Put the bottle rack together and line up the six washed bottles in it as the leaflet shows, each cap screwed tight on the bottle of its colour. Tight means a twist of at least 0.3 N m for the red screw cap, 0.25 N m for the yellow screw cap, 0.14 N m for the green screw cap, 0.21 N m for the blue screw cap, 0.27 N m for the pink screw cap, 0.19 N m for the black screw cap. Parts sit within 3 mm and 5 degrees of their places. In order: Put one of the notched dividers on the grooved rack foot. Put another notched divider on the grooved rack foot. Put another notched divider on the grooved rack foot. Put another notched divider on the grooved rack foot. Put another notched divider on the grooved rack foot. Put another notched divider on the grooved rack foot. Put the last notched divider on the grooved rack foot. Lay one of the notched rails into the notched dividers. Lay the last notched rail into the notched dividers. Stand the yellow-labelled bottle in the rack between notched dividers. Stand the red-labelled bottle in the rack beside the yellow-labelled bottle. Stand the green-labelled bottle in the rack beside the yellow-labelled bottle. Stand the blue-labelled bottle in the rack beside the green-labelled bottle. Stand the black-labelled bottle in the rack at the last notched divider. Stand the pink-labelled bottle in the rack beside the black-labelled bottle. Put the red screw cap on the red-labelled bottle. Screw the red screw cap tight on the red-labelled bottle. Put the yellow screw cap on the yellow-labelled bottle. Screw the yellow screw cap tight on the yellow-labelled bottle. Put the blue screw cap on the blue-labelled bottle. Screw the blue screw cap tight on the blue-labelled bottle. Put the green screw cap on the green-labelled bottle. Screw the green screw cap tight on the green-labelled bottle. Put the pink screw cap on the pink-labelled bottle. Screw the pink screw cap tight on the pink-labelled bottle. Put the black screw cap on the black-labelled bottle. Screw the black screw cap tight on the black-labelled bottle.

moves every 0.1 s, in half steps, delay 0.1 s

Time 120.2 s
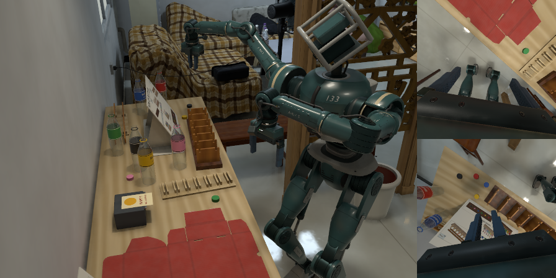C529 R474664740499599513582508444022e539609693 L542677533500600500438500579110e601633488

Re476478463
Re473482463
R497500500e473488460
Re470494463
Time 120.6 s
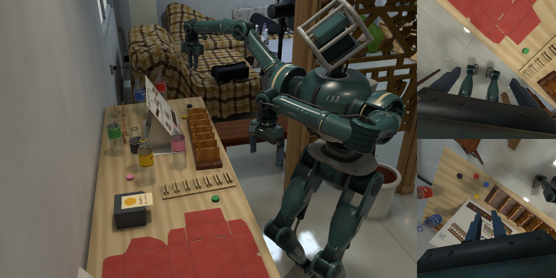C529 R474664740499599513582508444022e533605685 L542677533499600500438500579110e601633488

hold
hold
hold
B500499500
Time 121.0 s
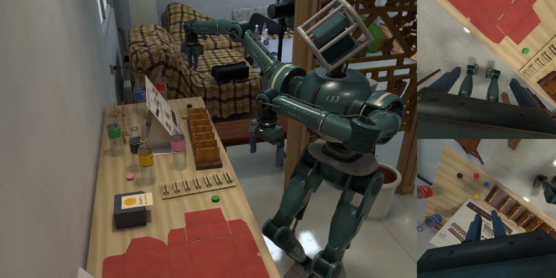C529 R474664740499599513582508444022e531605683 L542677533499600500438500579110e601633488

B498498503
B495494508
B492490513
B489486518
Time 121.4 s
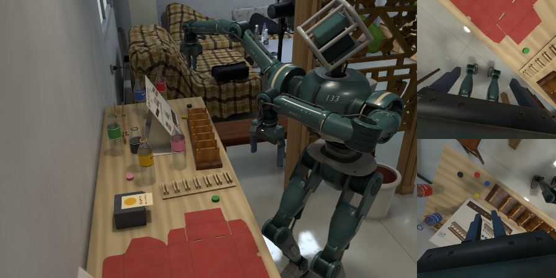C529 R471664740498599513584508446022e529605684 L544677535499600500436500577110e603633491

B486483523
B483479528
B480476532
B478473537
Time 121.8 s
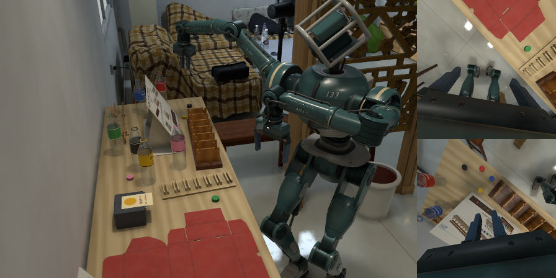C529 R461664739498599513587508452022e523605687 L549677539499600500431500572110e612633501

B476470541
B474467544
B473464546
B471463549
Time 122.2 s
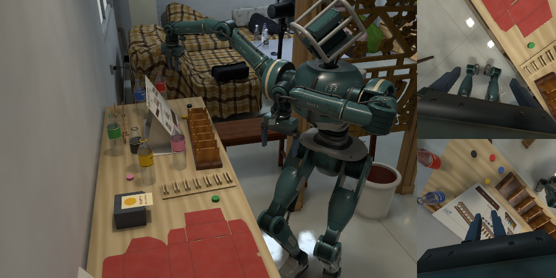C529 R445664735496599512593508463022e513605692 L557677548499600500422500563110e625633518

B470461551
B469460553
B469459554
B468459555
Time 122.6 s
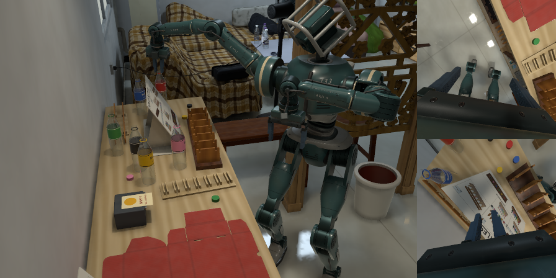C529 R426664728494599511597508478022e499605696 L565677561499600500413500550110e637633541

B468458555
B469459554
B469460553
B470461552
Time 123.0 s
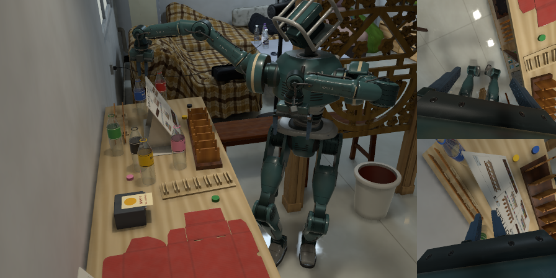C529 R407664717493599510599508494022e485605697 L572677575500600500407500535110e646633566

B471462550
R500500500 B472464547
B474467544
B476469541
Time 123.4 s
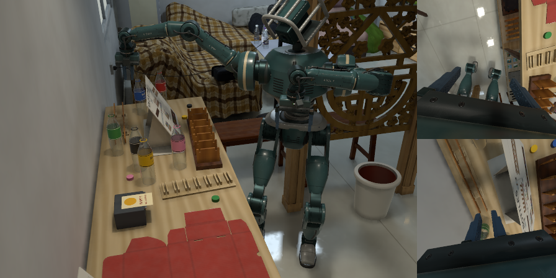C529 R393664705491599509599508508022e473605697 L576677588500600499402500522110e650633590

B478472537
B480475533
B483479529
B486482524
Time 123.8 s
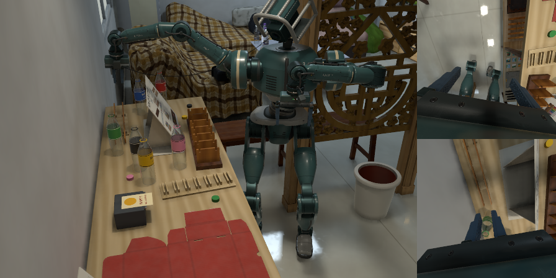C529 R383664695490599508598508519022e464605695 L577677598500600499401500511110e651633607

B488486519
B491490514
B495494509
hold
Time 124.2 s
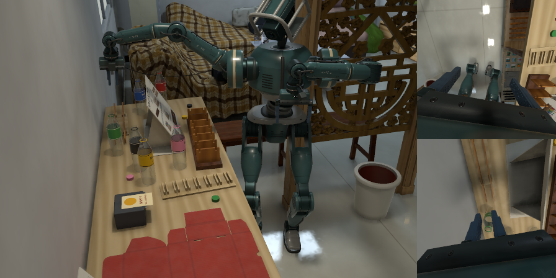C529 R380664691490599508597508522022e460605694 L578677601500600499400500507110e651633614

hold
hold
hold
hold
hold
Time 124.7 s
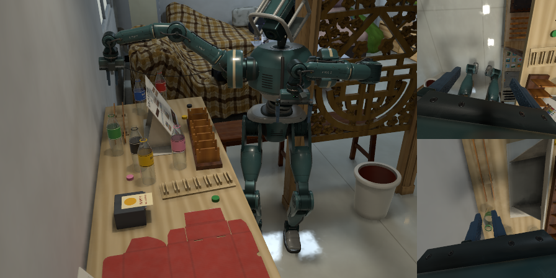C529 R380664691490599508597508522022e460605694 L578677601500600499400500508110e651633614

R496516501
R490536501
R483564502499502498500
R477584501
R474598504
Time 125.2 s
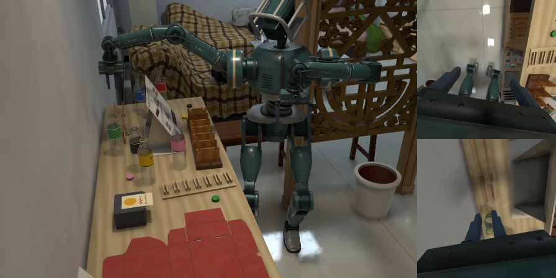C529 R377674691490599507597508521022e456611694 L578677601500600499400500508110e651633614

R474600504
R477602501497502500500
R482602500
R487604501
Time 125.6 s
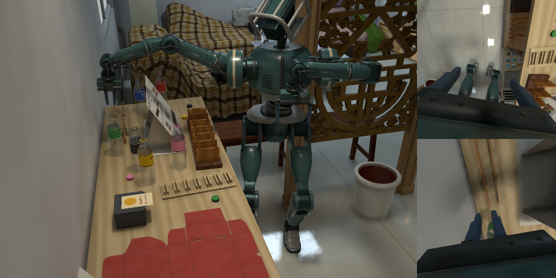C529 R372698692491599506598507521022e449624695 L578677601500600499400500508110e651633614

R491602502
R496600501
R498592501
R500570500
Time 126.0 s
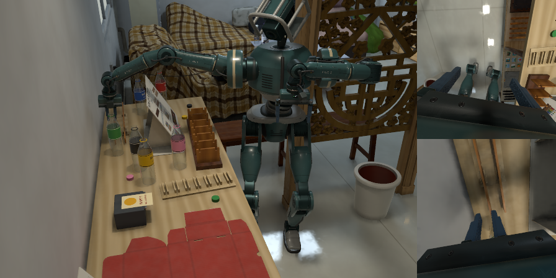C529 R371719692491599506598507521022e445637696 L578677601500600499400500508110e651633614

R500546500
R500522500
hold
hold
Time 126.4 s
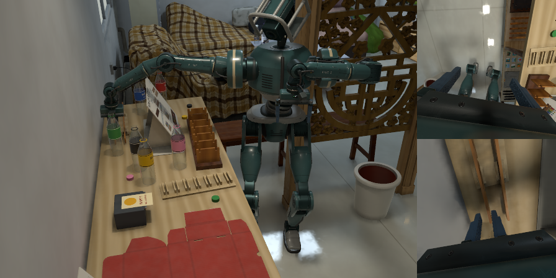C529 R371725692491599506597508521022e445641696 L578677601500600499400500508110e651633614

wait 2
R500512497
R502526496
R502534499
R502532499
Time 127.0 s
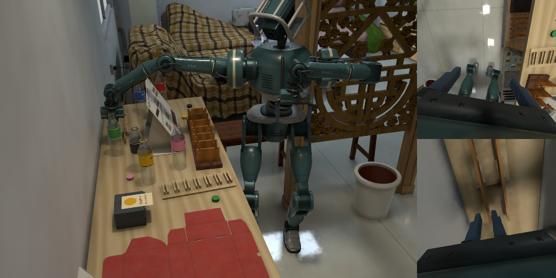C529 R371729692491599506597508521022e444644697 L578677601500600499400500508110e651633614

R502528499
R500524500
R498514501
R500506500
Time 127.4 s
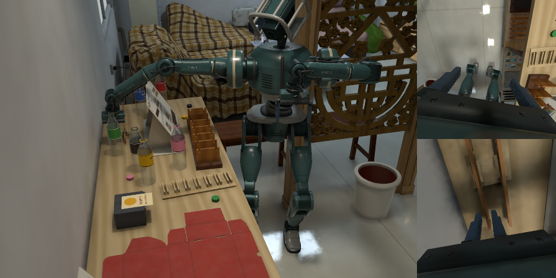C529 R371734692491599506597508521022e444648698 L578677601500600499400500508110e651633614

hold
R500500500500500500478
hold
hold
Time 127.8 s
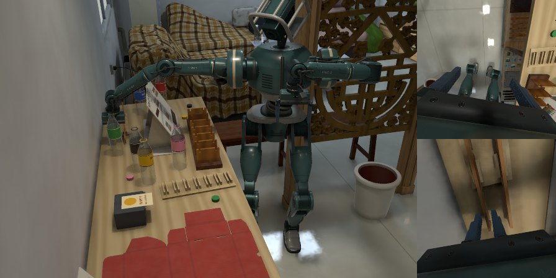C529 R371734692491599506597508521011e444648698 L578677601500600499400500508110e651633614

hold
hold
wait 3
R502492499
R502486499500500497500
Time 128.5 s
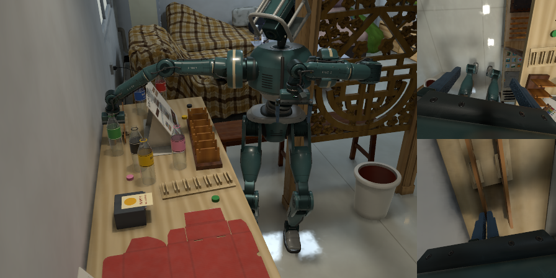C529 R371734691491599506597508521005e444648698 L578677601500600499400500508110e651633614

R500480500
R500478503500500497500
R500470500502500496500
R500464500
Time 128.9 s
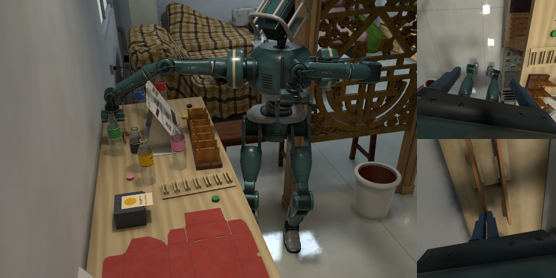C529 R371730692493600506598506521005e444646697 L578677601500600499400500508110e651633614

R500464500503500497500
R501470502503500497500
R501482502
hold
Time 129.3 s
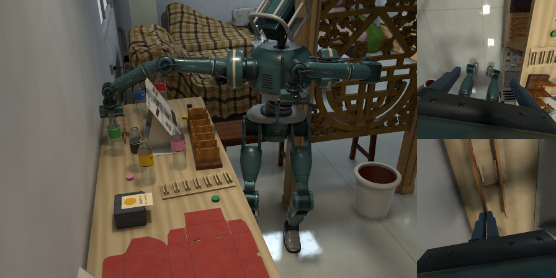C529 R371723692495600507598503521005e444643696 L578677601500600499400500508110e651633614

hold
hold
R500482500
R500460500
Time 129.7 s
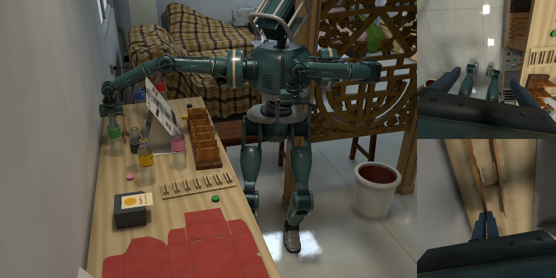C529 R371722692495600507598503521005e445642696 L578677601500600499400500508110e651633614

R502430499
R503410500502498499500
R504396502
R507392502502500499500
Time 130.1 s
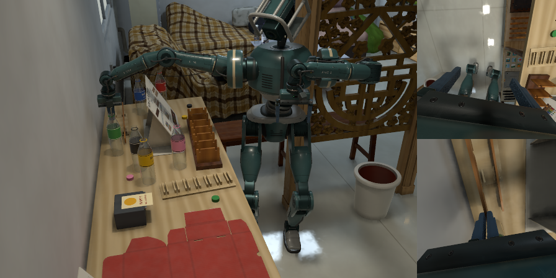C529 R372702692495600507598503522005e447631695 L578677601500600499400500508110e651633614

R514392504
R522394504500500497500
R531398505
R538400507503500497500
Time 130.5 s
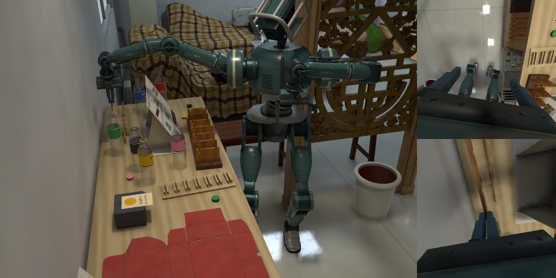C529 R377680692497600507598502521005e452618696 L578677601500600500400500508110e651633614

R543404507503500497500
R545414509
R536436508
R524458506
